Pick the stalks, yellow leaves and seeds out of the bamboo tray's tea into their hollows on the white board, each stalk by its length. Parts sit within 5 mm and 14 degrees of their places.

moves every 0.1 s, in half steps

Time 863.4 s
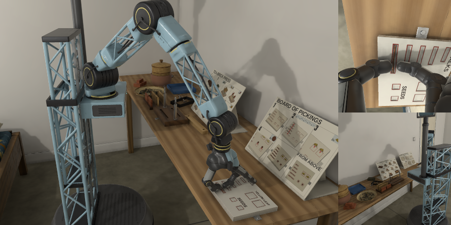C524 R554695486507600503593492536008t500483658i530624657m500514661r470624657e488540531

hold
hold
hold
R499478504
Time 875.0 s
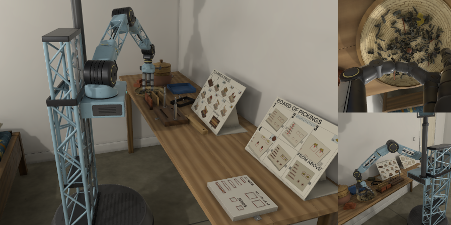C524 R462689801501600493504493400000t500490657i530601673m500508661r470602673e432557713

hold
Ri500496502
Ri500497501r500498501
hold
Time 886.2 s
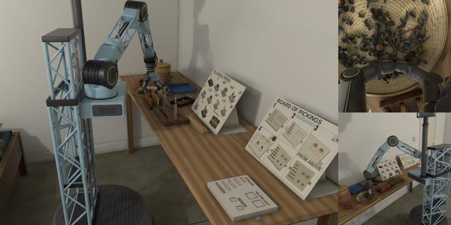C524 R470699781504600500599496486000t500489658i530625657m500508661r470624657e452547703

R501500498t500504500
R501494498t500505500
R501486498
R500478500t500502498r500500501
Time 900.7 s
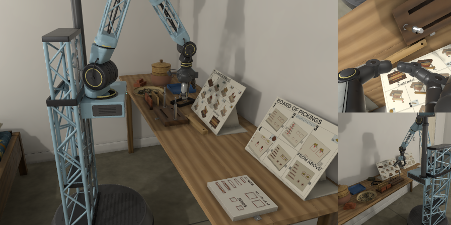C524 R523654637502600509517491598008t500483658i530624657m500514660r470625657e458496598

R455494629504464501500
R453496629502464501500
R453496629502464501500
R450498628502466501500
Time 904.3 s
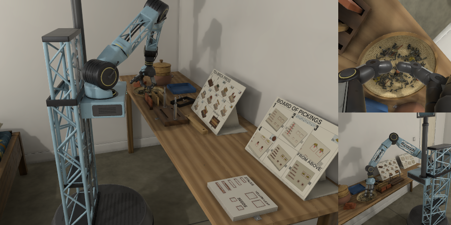C524 R460686776489599506417487554008t500483658i530624657m500514660r470625657e482544684

hold
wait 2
R497502503500508500500t500497500m500503500
R493502506500516500500t500494500m500507500
R492502508500518500500t500491500m500510500
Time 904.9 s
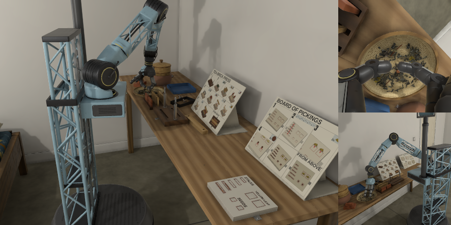C524 R459687776489599507420487558013t500481658i530624657m500517660r470625657e481543685

R494502510501518502500t500489500m500511500
R494504510501518502500t500488501m500511500
R494504508500518500500t500488500m500511500
R491502507502520499500t500488505m500511505
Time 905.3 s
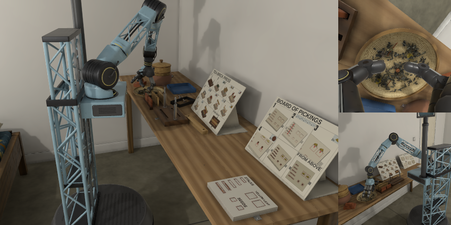C524 R458687779490599508428487568039t500468658i530624657m500530660r470625657e478543686

R494502508502520499500t500488511m500511511
R496504507500520500500t500488515m500510514
R494502508500520500500t500491512m500506511
R493502506500520500500m500504506
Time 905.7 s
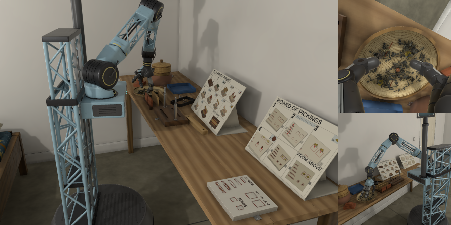C524 R457688780491599510439486578067t500453673i530624657m500544675r470625657e474542688

R493502506502520499500
R496502507502520499500m500501501
R495502505500520500500
R494502508501520502500
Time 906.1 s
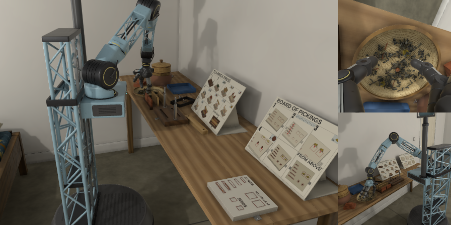C524 R456688782493599512451486586072t500451676i530624657m500546677r470625657e470541690

R494504508501518502500
R494504508502518499500
R492502508502518499500
R494502508500518500500
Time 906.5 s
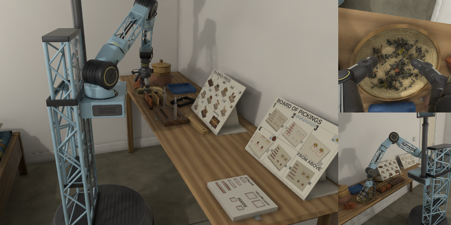C524 R455689784494599514463485592071t500452675i530624657m500546677r470625657e466541692

R494504508500518500500
R494504508500518500500
R494504508500516500500
R497508505500510500500
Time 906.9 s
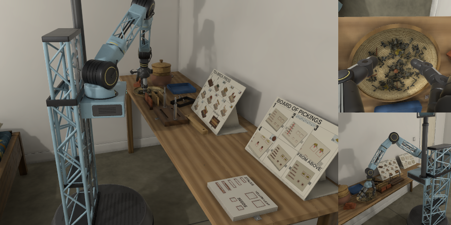C524 R453690786495599515475485596071t500452675i530624657m500546677r470625657e463541694

R498514501
R499514498
R499512498
R500508500
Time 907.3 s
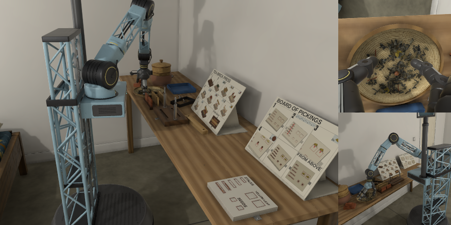C524 R453693786496599514477485596071t500452675i530624657m500546677r470625657e462542695

R498506501
R498504507
R497504511
R495502518
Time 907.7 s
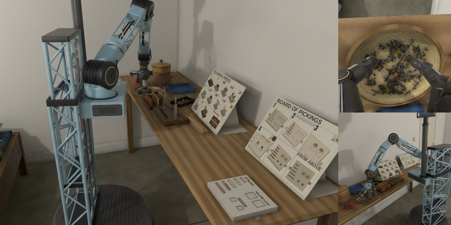C524 R453693787496599514477485596072t500451675i530624657m500546677r470625657e462543696

R495502518
R494502516
R496502516t500501501
R498494509
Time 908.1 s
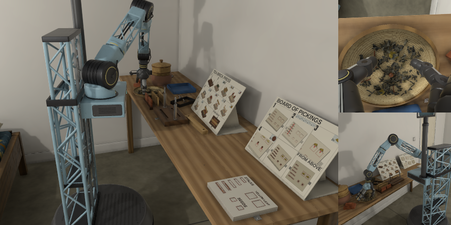C524 R452693790496599514477486596072t500451675i530624657m500546677r470625657e461545698

R500484500t500502501e506492490
R503470495502502499500e506482484
R506462490499506498500
R512466476493514498500t500500499
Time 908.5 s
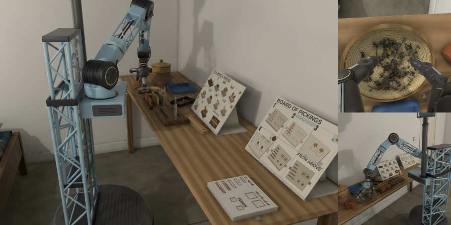C524 R453688790497599514479485597070t500452676i530624657m500546677r470625657e461542695

R518474460487520499500
R521488457487520499500
R519496464491514498500
R509500479496508499500
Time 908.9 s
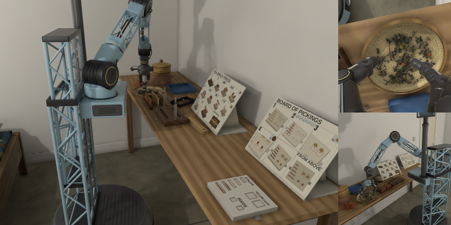C524 R456685782499600508491492599070t500452675i530624657m500546677r470625657e459537692

hold
hold
hold
hold
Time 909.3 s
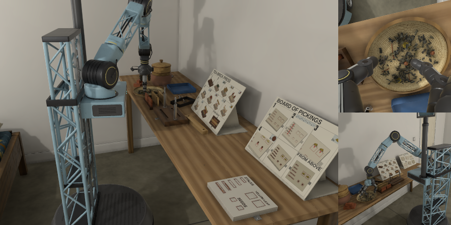C524 R457685781499600507493493599070t500452675i530624657m500546677r470625657e459537692

hold
hold
hold
hold
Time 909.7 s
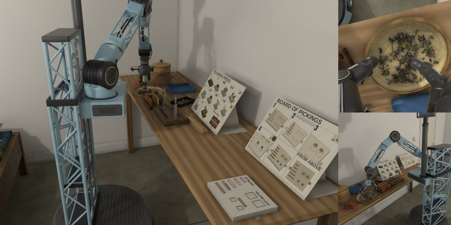C524 R457685781499600507493493599070t500452675i530624657m500546677r470625657e459537692

hold
hold
hold
hold
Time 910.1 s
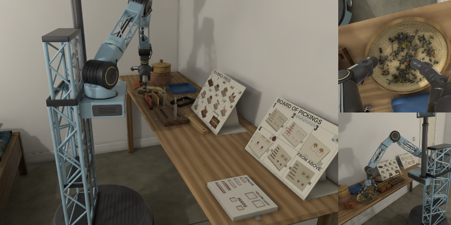C524 R457685781499600507493493599070t500452675i530624657m500546677r470625657e459537692

hold
hold
R502504499t500503495m500496495
R502508499t500507490m500493490
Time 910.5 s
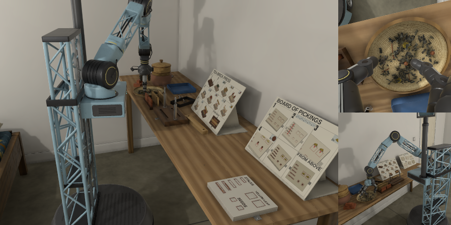C524 R457685781499600507493493599068t500453674i530624657m500544676r470625657e459537692

R502512499t500509485m500491485
R500512500t500510487m500491488
R500512500t500508492m500491493
R502510499m500490497
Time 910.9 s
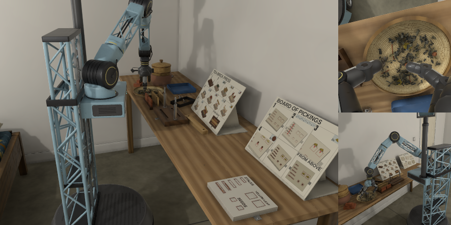C524 R457688781499600507493493599044t500465659i530624657m500532661r470625657e460539693

R502510499t500503499m500490499
R502510499t500503501m500489500
R500510500t500505501m500489500
R502510499t500508501m500495500
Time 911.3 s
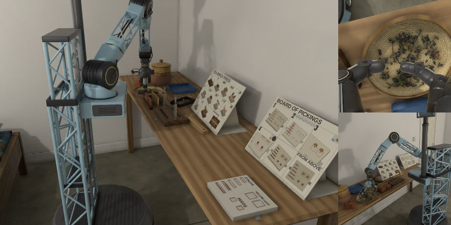C524 R457690781499600507493493599026t500470658i530624657m500519660r470625657e460540694

R502510499t500510500m500495500
R500510500t500511500
R500510500t500499499m500498499
R500510500t500499499i500495504m500495498r500495504
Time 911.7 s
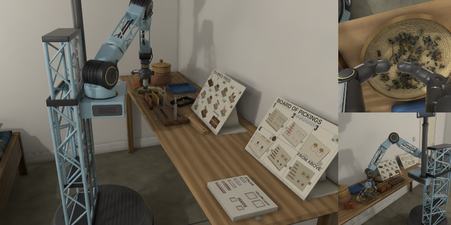C524 R457692781499600507492493599012t500479658i530624657m500515660r470625657e460541695

R502510499t500501500i500501500m500499500r500499500
R499508498t500505500r500501499
R499508498t500506500
R500508500t500501500i500499500m500499500r500501500
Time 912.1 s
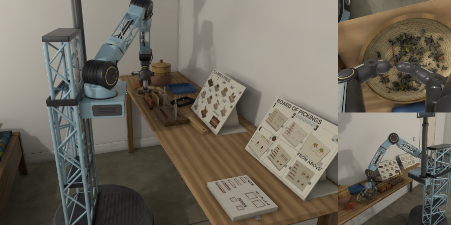C524 R457694781499600507492493599009t500481658i530625657m500513660r470625657e460542696

R502510499t500501499i500494505m500497498r500495505
R500510500t500502500i500501500m500501500r500499500
R500512500i500501500m500499500r500499500
R500516500t500502499i500495504m500498499r500498502
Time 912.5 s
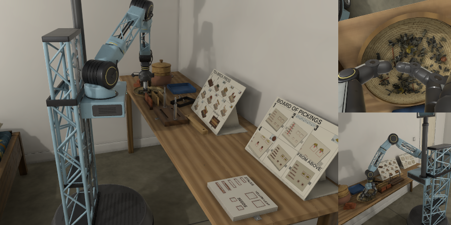C524 R458697781499600507492493599007t500483658i530624658m500513659r470620661e461544697

R500516500t500501500i500501499m500501501r500505496
R499512498r500505496
R499508498r500505496
R499508498
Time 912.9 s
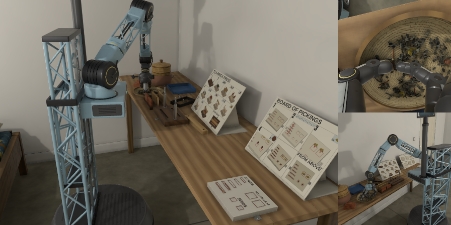C524 R458699781499600507493493599006t500484657i530624657m500513660r470623658e461545698

hold
Rt500500501m500501500r500502498
hold
hold
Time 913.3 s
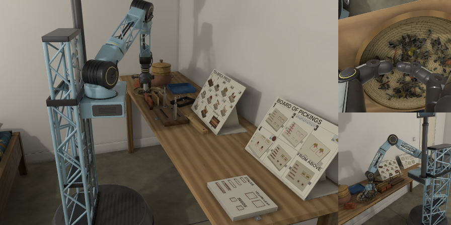C524 R458700781499600507493493599006t500484657i530625657m500514660r470623659e461546698

hold
hold
Rt500499502
hold
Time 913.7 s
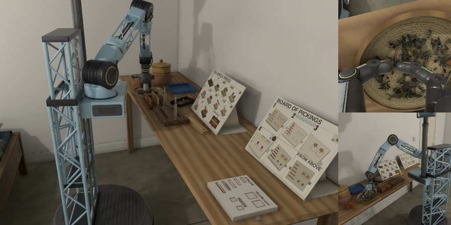C524 R458700781499600507493493599006t500484657i530625657m500514660r470623659e461546698

hold
hold
hold
Rt500498502
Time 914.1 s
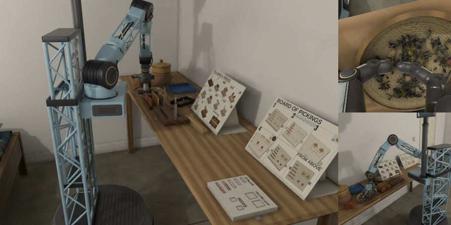C524 R458700781499600507492493599006t500484657i530625657m500514660r470623659e461546698

Rt500499502r500502498
Rt500503501m500497500
Rt500504500m500495500
Rt500504500r500502498
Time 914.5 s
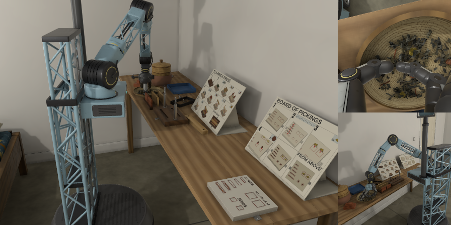C524 R458700781499600507492493599002t500486658i530625657m500512660r470622659e461545698

Rt500504500m500495500
Rm500495500
Rt500503501m500495500
Rt500504501m500494500
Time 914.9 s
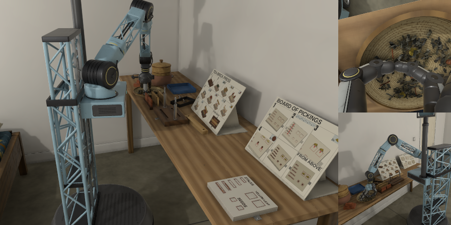C524 R458700781499600507493493599000t500489658i530625657m500508661r470622660e461546698

Rt500500499m500498499
Rt500503498i500495504m500494496r500500499
R500504500i500493506m500493496r500496503
R500498500i500492506r500494505
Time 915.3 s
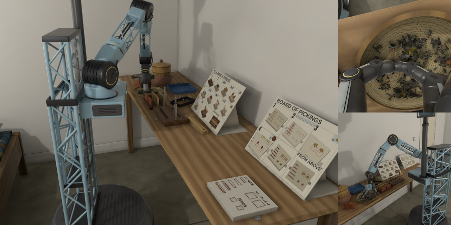C524 R458700781499600507492493599000t500489658i530621660m500507660r470618663e461546698

R500492500i500492506r500496503
R500484500i500492506r500497502
R500478500i500492505
R502470499i500492505
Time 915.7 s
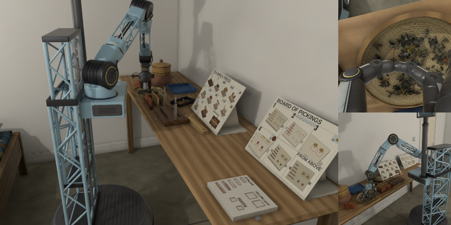C524 R458697781499600507492493599000t500489658i530611667m500506661r470609669e460544697

R503460497i500492505r500502499
R511458495i500493504
R522466490i500494503
R524484489
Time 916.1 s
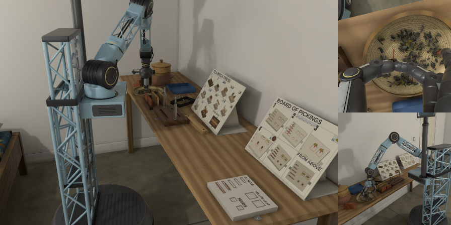C524 R460690780499600507492493599000t500489658i530602672m500506661r470610669e461539693

R513492494
hold
hold
hold
